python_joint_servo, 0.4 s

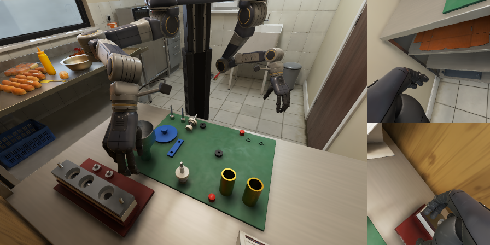R joints 64 84 -90 81 60 -60 44, 587 -408 970, 0 1 -100, 94 -35 0, 44, tips 15 17 125, 24 76 126, 6 76 125, -10 40 66, -21 39 60. L joints 18 -23 10 130 17 -78 -25, 302 269 833, -9 0 -100, -100 0 9, 96, tips 15 12 123, 21 -106 124, 4 -106 125, -13 -107 122, -28 -104 102. Torso joints 591. Base. Camera 898 -341 1321, -76 17 -63, 26 96 -6
right.servo_j([1.123, 1.470, -1.569, 1.411, 1.049, -1.052, 0.767])
right.gripper.move(0.044)
right.move_thumb(0.015, 0.017, 0.125)
right.move_index(0.024, 0.076, 0.126)
right.move_middle(0.006, 0.076, 0.125)
right.move_ring(-0.010, 0.040, 0.066)
right.move_little(-0.021, 0.039, 0.060)
left.servo_j([0.309, -0.403, 0.169, 2.265, 0.305, -1.360, -0.437])
left.gripper.move(0.096)
left.move_thumb(0.015, 0.012, 0.123)
left.move_index(0.021, -0.106, 0.124)
left.move_middle(0.004, -0.106, 0.125)
left.move_ring(-0.013, -0.107, 0.122)
left.move_little(-0.028, -0.104, 0.102)
torso.move(0.591)
base.move(0.000, 0.000, 0.000)

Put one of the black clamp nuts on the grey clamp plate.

right.servo_j([1.035, 1.453, -1.586, 1.556, 1.032, -1.044, 0.755])
right.gripper.move(0.042)
right.move_thumb(0.015, 0.018, 0.125)
right.move_index(0.024, 0.076, 0.125)
right.move_little(-0.022, 0.039, 0.060)
left.servo_j([0.309, -0.404, 0.170, 2.266, 0.306, -1.360, -0.437])
